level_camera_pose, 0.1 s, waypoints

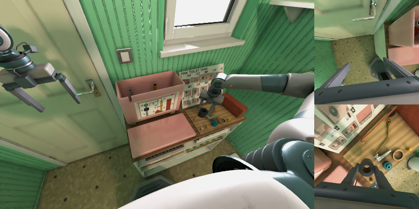R 332 594 465, 0 100 0, 85 0 -52, 56. L -417 335 301, 0 100 0, 94 0 34, 128. Base. Head -20 48. Camera 1470, 0 75 67, 100 0 0
R583648366500600500585500448056 L396584325500600500594500534128 B500500500 E500500

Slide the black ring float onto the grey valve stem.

R583648366500600500585500448046
